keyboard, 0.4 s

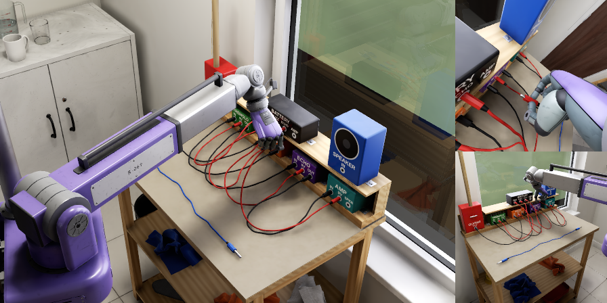R 122 1059 1410, -7 99 14, 57 16 -80, 0, tips 16 41 104, 19 59 102, 7 33 70, -8 29 64, -17 31 57. Base. Camera 2053, 0 61 80, 100 0 0

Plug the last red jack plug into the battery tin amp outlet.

> d25 f5 w22 i4 e4 l1
